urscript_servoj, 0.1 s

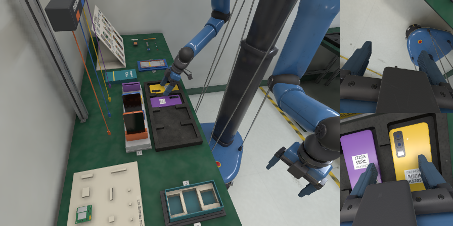R joints -13 -35 111 -20 -52 48, 305 -225 45, 47 -17 -86, -42 -91 -5, 83. L joints 43 3 111 0 -114 -43, 345 460 182, 0 0 -100, 0 -100 0, 94. Torso joints 806. Base. Camera 779 426 713, -42 -53 -73, -80 60 3
servoj([-0.2336, -0.6056, 1.9334, -0.3562, -0.9058, 0.8424]) # right
rq_move(30) # right
servoj([0.7458, 0.0511, 1.9411, 0.0009, -1.9910, -0.7440]) # left
rq_move(0) # left
set_torso([0.806])
set_base([0.000, 0.000, 0.0000])

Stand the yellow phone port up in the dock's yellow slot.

servoj([-0.2009, -0.6207, 1.9518, -0.3402, -0.9052, 0.8006]) # right
servoj([0.7471, 0.0500, 1.9439, 0.0014, -1.9921, -0.7451]) # left
set_base([0.000, 0.000, -0.0002])
